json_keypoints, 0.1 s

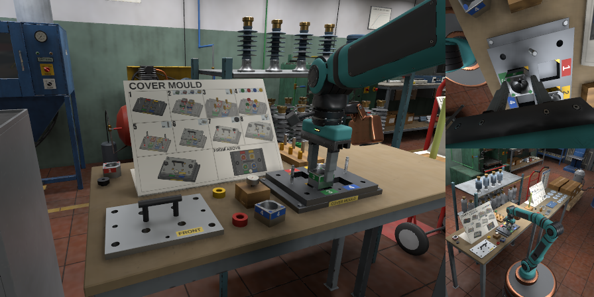R 390 -178 65, 0 0 -100, 97 -23 0, 46. Base. Camera 36 382 315, 76 -57 -30, -60 -80 1
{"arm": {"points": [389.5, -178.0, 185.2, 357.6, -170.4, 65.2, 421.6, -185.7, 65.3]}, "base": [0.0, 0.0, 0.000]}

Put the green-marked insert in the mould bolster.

{"arm": {"points": [389.4, -177.8, 181.7, 362.4, -171.3, 61.7, 416.7, -184.3, 61.8]}}
